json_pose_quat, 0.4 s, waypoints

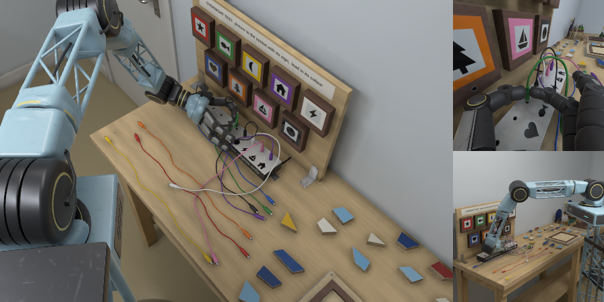R 622 -412 82, -39 -89 -25, -91 41 -2, 4, tips 0 -16 158, 30 94 177, 0 11 161, -30 94 177. Base. Camera -302 -284 1156, 60 -6 -80, -10 -99 0
{"arm": {"position": [0.622, -0.412, 0.082], "rotation": [0.510, 0.422, -0.668, 0.340], "gripper": 0.004, "thumb": [0.000, -0.016, 0.158], "index": [0.030, 0.094, 0.177], "middle": [0.000, 0.011, 0.161], "ring": [-0.030, 0.094, 0.177]}, "base": [0.000, 0.000, 0.000]}

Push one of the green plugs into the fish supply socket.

{"arm": {"position": [0.621, -0.413, 0.072], "rotation": [0.508, 0.426, -0.666, 0.342], "gripper": 0.000, "thumb": [0.000, -0.005, 0.152], "index": [0.030, 0.093, 0.177], "middle": [0.000, -0.006, 0.150], "ring": [-0.030, 0.093, 0.177]}}
